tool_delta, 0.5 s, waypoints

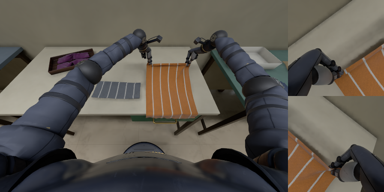R 314 459 569, -16 96 -22, -20 18 96, 0, tips 14 43 124, 26 48 125, 6 51 126, -10 43 56, -22 42 51. L 40 457 579, 17 96 -22, -16 -19 -97, 0, tips 16 -45 124, 26 -46 124, 7 -50 127, -10 -43 56, -22 -42 51. Base. Head 0 57. Camera 1403, 0 84 54, 100 0 0

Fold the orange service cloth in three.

R494526508485498501500t504529485i494488495m499485491r500500500l501499501 L493473510516498500500t503474486i493511495m497518490r500500500l501501501 B500500500
